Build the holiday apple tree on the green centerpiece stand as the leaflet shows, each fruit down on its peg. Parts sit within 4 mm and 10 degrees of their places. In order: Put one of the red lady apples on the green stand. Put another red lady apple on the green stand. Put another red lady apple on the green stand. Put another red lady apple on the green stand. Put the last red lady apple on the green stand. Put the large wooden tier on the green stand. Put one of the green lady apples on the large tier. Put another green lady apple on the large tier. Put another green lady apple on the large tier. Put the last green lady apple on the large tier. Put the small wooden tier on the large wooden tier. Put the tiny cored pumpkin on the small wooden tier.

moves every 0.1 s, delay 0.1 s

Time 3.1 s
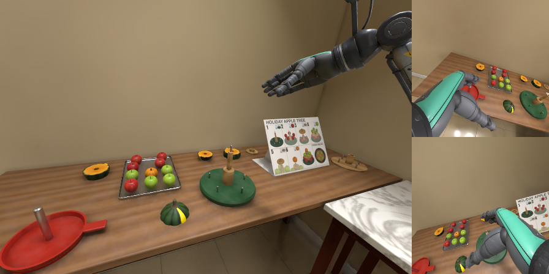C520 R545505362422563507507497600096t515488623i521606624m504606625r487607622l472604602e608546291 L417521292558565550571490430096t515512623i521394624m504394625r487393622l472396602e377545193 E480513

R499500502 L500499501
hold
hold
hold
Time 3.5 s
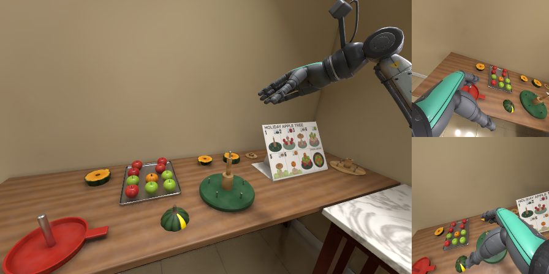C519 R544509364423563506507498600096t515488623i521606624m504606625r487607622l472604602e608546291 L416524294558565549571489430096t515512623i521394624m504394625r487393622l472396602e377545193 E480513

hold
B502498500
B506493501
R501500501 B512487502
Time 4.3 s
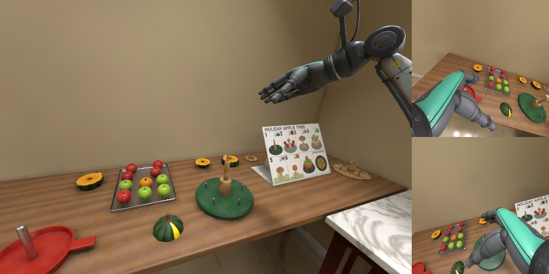C519 R544508364423563506507498600096t515488623i521606624m504606625r487607622l472604602e607546289 L416523294558565549571489430096t515512623i521394624m504394625r487393622l472396602e376545192 E480513

B536461505
B539458505
B541456505
B542454505
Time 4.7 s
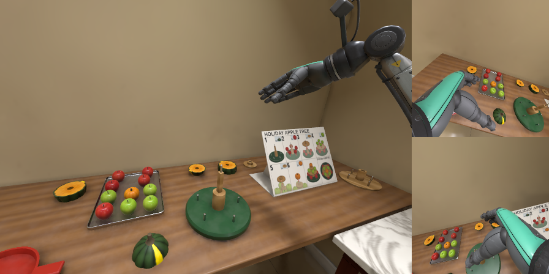C519 R544508364423563506507498600096t515488623i521606624m504606625r487607622l472604602e607546288 L416523294558565549571490430096t515512623i521394624m504394625r487393622l472396602e376545191 E480513

B542453506
B542454505
B541456505
B539458505
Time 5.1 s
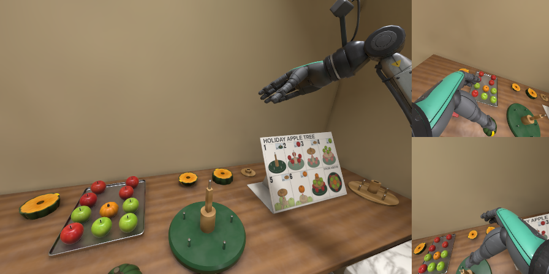C519 R544508364422563506507498600096t515488623i521606624m504606625r487607622l472604602e606546288 L416523294558565549571490430096t515512623i521394624m504394625r487393622l472396602e375545191 E480513

B537460505
B533464504
B529469503
B524474503
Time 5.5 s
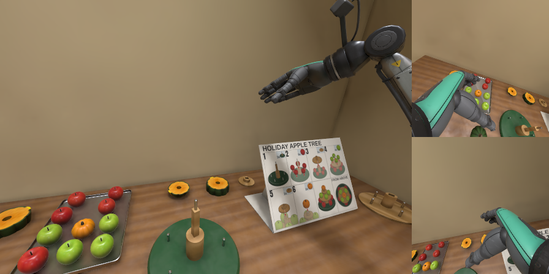C519 R544509364422563506507499600096t515488623i521606624m504606625r487607622l472604602e607546288 L416523294558565549571489430096t515512623i521394624m504394625r487393622l472396602e376545191 E480513

B519479503
B513485502
B507492500
hold
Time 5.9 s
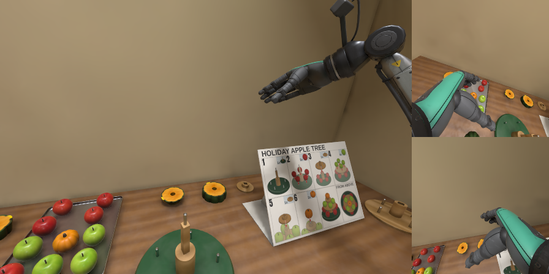C519 R544509364422563506507499600096t515488623i521606624m504606625r487607622l472604602e607546290 L416523294558565549571489430096t515512623i521394624m504394625r487393622l472396602e377545192 E480513

hold
hold
hold
hold
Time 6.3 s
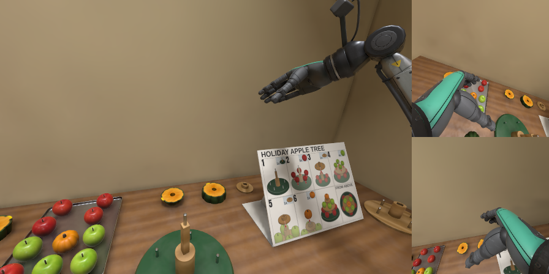C519 R544508364423563506507498600096t515488623i521606624m504606625r487607622l472604602e608546291 L416523294558565549571490430096t515512623i521394624m504394625r487393622l472396602e377545194 E480513

hold
hold
hold
hold
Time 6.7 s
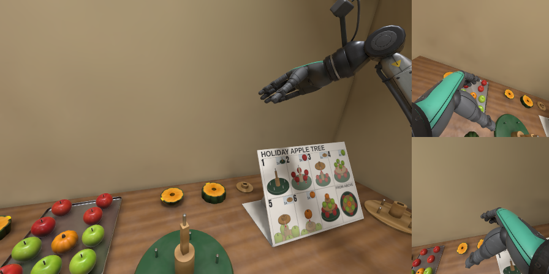C519 R544508364423563506507498600096t515488623i521606624m504606625r487607622l472604602e608546291 L416523294558565549571490430096t515512623i521394624m504394625r487393622l472396602e377545193 E480513

hold
E505507
E522530
E546561
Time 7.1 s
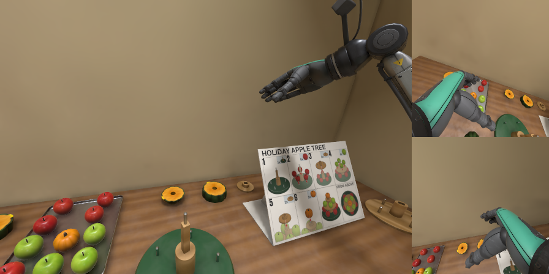C520 R545508363423563507508498600096t515488623i521606624m504606625r487607622l472604602e609545290 L417523295558565549570490430096t515512623i521394624m504394625r487393622l472396602e377544195 E481513

E568590
E578603
E572595
E550567
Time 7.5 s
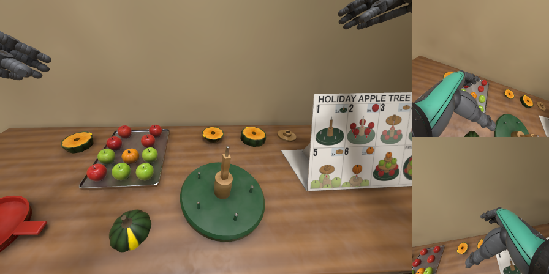C541 R581499349427563528534498594096t515488623i521606624m504606625r487607622l472604602e622537261 L438514317569565531549490413096t515512623i521394624m504394625r487393622l472396602e373536232 E496534

hold
hold
hold
hold
